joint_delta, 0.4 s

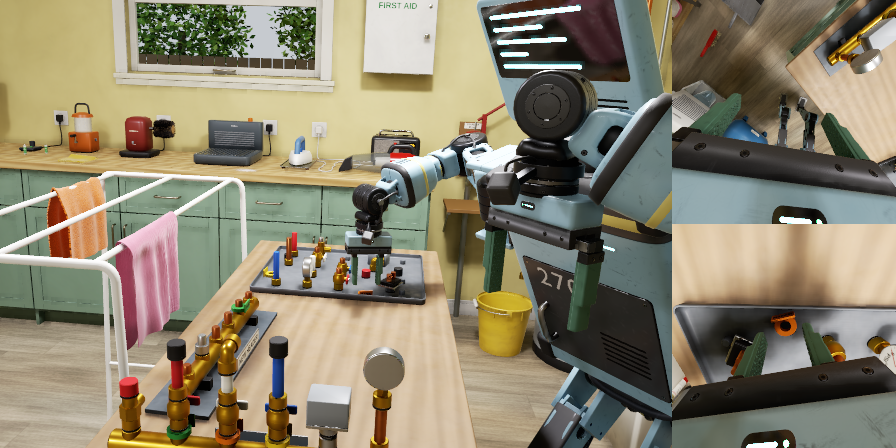R joints 102 126 -94 127 -93 70 -67, 193 -565 49, 0 0 -100, 93 -38 0, 49. L joints 133 39 -72 96 -75 116 -118, 487 209 323, 0 0 -100, 0 -100 0, 110. Torso joints 384. Base. Camera 984 629 556, -49 -84 -25, -87 50 4

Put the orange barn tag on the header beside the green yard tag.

R494485476487486475498500 B500500500
